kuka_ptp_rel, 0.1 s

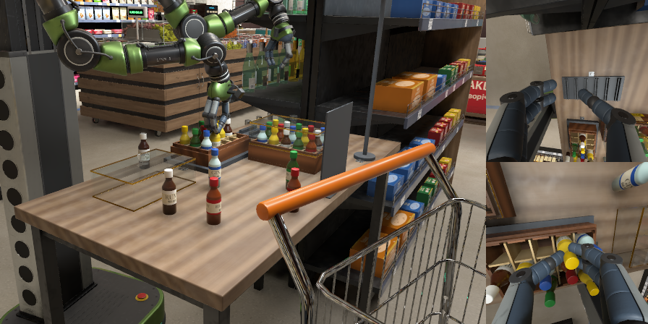R joints -41 17 80 19 -74 140, 458 129 951, -3 -18 -98, -18 -97 18, 5, tips 0 -11 144, 12 10 146, -12 12 146. L joints 48 30 84 29 -101 121, 483 618 1101, -15 5 -99, 93 -34 -16, 32, tips 0 26 145, 12 -24 147, -12 -24 147. Torso joints 788. Base. Camera 1004 -1033 1283, -35 88 -32, 93 37 3

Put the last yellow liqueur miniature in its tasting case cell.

R: PTP_REL {A1 -0.05, A2 0.04, A3 -0.43, A4 0.02, A5 0.39, A6 -0.08}
R: GRIP(0.0)
L: GRIP(32.6)
